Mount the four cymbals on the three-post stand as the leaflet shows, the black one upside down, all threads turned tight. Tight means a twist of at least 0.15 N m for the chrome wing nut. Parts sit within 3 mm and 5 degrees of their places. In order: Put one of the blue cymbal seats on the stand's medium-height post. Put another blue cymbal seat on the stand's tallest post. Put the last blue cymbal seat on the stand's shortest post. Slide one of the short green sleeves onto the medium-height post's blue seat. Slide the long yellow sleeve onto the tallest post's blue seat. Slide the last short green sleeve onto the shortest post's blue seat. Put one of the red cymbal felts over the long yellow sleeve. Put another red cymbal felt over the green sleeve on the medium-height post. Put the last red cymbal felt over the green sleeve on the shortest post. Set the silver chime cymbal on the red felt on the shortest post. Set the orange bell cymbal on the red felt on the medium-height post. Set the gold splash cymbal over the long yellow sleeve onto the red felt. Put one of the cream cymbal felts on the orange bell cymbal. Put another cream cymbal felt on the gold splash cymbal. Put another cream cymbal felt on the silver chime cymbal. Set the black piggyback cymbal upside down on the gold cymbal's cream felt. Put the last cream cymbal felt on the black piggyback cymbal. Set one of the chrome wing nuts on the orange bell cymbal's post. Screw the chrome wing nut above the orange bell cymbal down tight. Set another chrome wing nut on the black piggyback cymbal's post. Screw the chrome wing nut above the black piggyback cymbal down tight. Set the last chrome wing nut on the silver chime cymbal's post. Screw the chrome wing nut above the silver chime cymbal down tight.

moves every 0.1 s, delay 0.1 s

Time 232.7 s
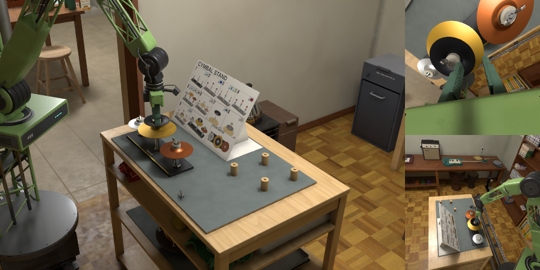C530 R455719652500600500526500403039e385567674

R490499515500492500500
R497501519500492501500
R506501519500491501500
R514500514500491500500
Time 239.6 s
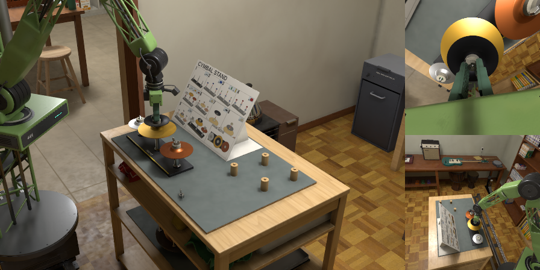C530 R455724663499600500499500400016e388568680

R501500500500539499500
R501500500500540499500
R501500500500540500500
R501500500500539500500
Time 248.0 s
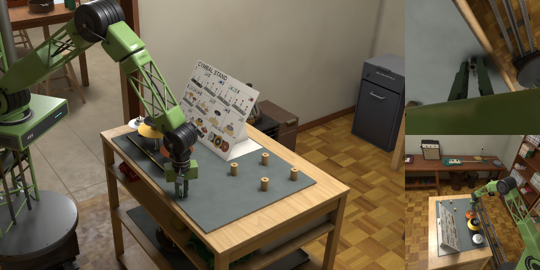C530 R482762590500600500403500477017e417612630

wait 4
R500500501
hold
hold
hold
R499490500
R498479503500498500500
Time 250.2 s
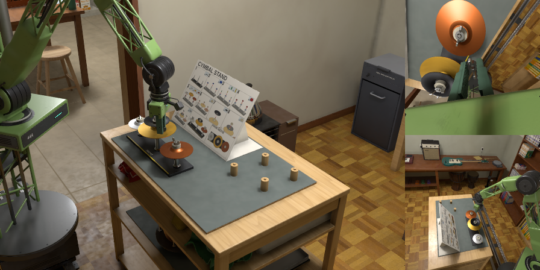C530 R459718638501600499489499401017e385568669

R476487551501462501500
R477492551500462500500
R478499551500463500500
R478506550501463501500
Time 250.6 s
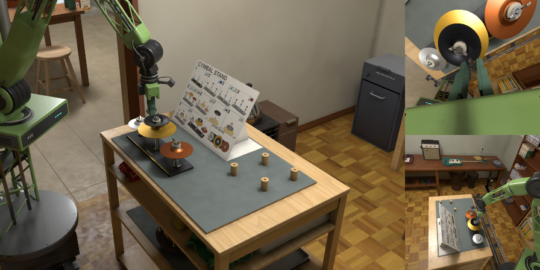C530 R449713661501600499546499411017e376560682

R479518548501464501500
R479529546500467500500
R481533543500470500500
R483530538501472500500
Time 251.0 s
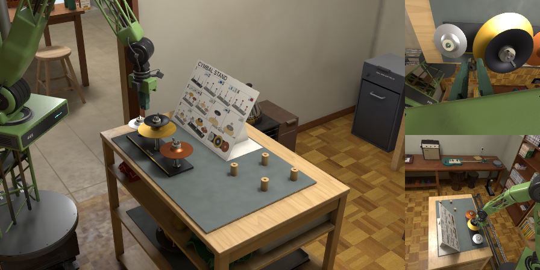C530 R440721679500600500582499442017e378560690

R488523528501479500500
R492514517500487500500
R496507508500494500500
hold
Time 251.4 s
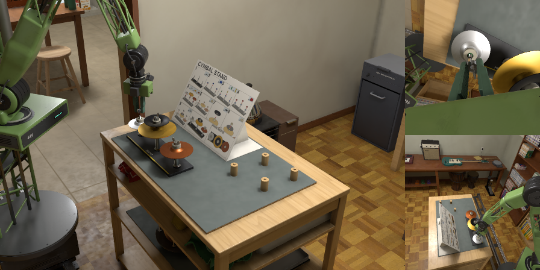C530 R434731692501600500596499472017e384563696

hold
R500499500
hold
hold
hold
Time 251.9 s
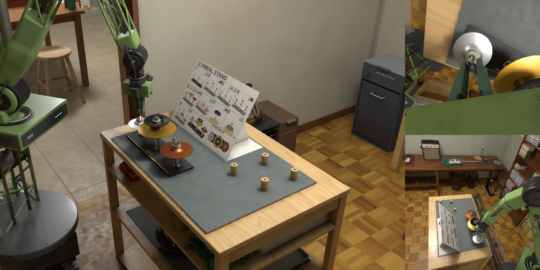C530 R434731693500600500596500473017e384564696

R500505501
R500510501
R501511500
R500508499
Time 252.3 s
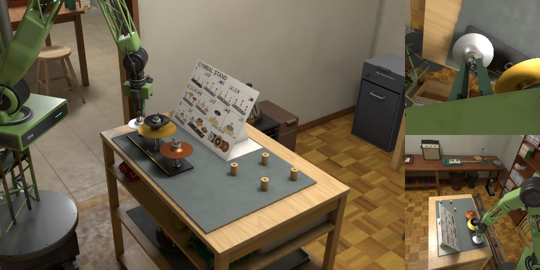C530 R434735693500600500596500473017e387565696

R500508500
R500507500500502500500
R500504500500517501500
R500501500500533500500
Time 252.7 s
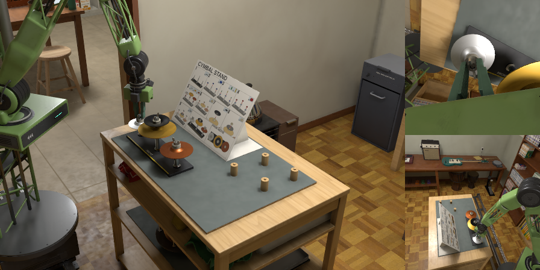C530 R434737693500600500593500463017e390567696

R500501500500539500500
R499501500500541500500
R499501500500541500500
R499501500500541500500
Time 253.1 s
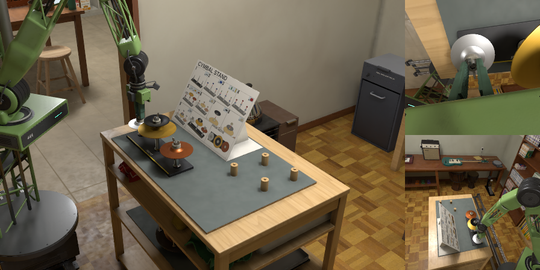C530 R434737693500600500555500417017e390567696

R499501500500541500500
R499501500500541500500
R499501500500541500500
R499501500501541500500
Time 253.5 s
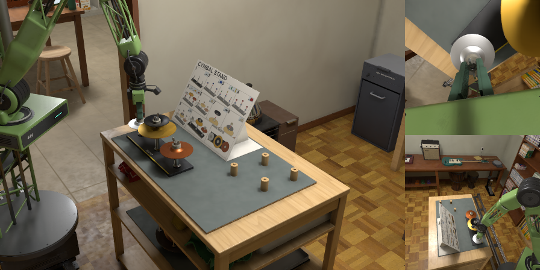C530 R434737693500600500496500400017e390567696

R499501501501536500500
R499500501500520501500
hold
R499500501500501500500
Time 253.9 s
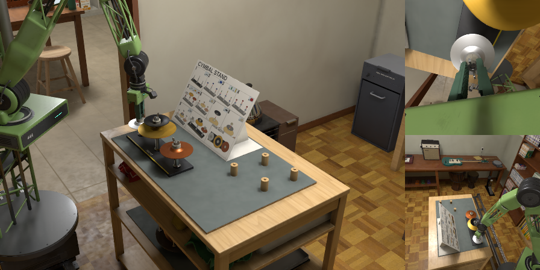C530 R434737693500600500464500407017e390567696

hold
hold
R500500500
hold
hold
hold
R500500500
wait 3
R500500500500500500522
hold
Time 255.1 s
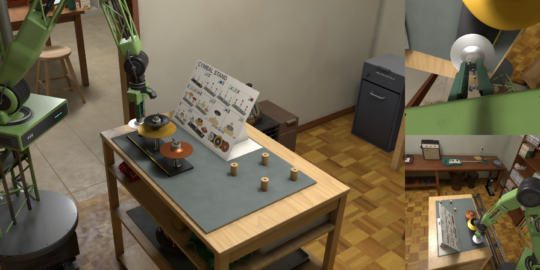C530 R434737693500600500464500407017e390567696

hold
hold
hold
R501494503
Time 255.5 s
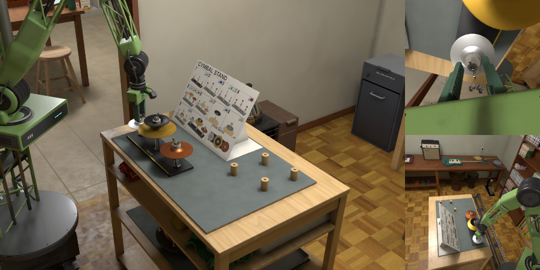C530 R434737693500600500464500407040e390567696

R501487506
R494489508500497500500
R486497509500493500500
R488500513500492500500
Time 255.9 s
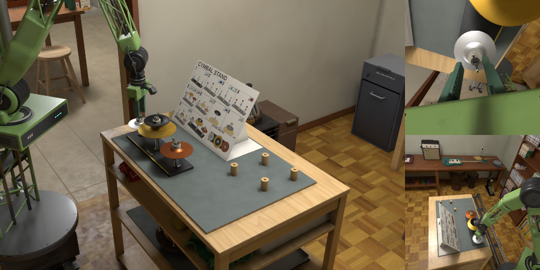C530 R433734695500600500467500406040e386564699

R494500518500492500500
R503500518500491500500
R509500515500491500500
R513500509501491500500
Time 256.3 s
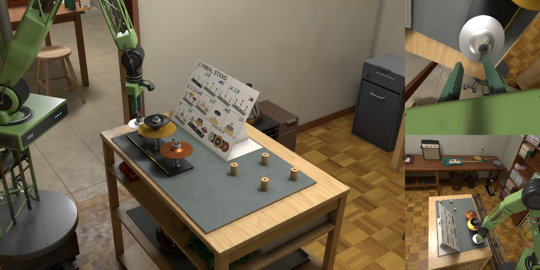C530 R431734702500600499480500402040e386564703

R515501502501491501500
R517501496500492500500
R517501494500492500500
R511500488500491500500
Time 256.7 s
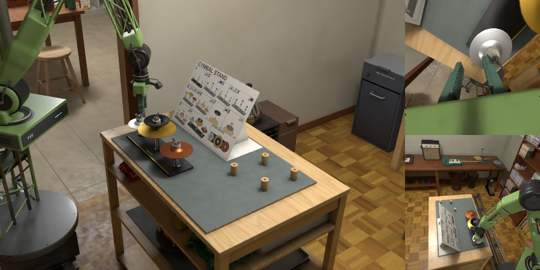C530 R438734703500600500493500400039e389566703

R503500482500491500500
R494500482500491500500
R487500486500491500500
R482500491500491499500
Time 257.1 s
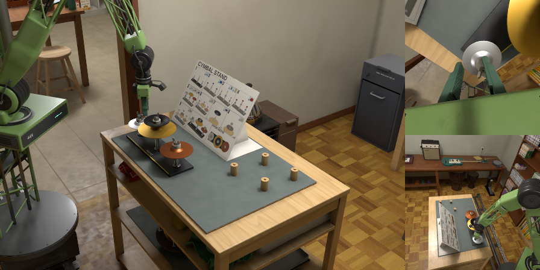C530 R438734696500600500507500400039e388566698

R480500495500492500500
R480500500499492500500
R481500505499491500500
R484500512500491500500
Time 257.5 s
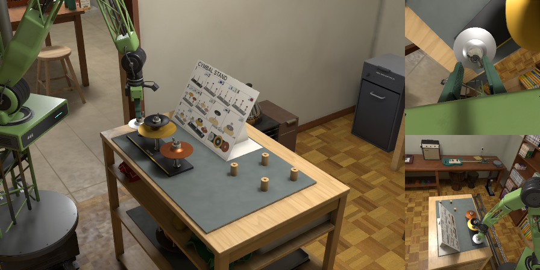C530 R430734695500600500520500402040e384564698

R491500517500492501500
R500500518500492501500
R510500514500491500500
R515501510500491500500
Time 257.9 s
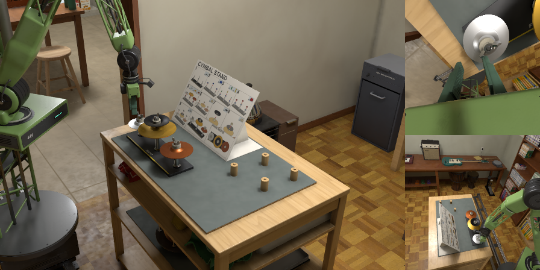C530 R427734701500600500533500405040e384563703

R515501507500491500500
R516500501501491500500
R515500493501491500500
R512500486500492500500
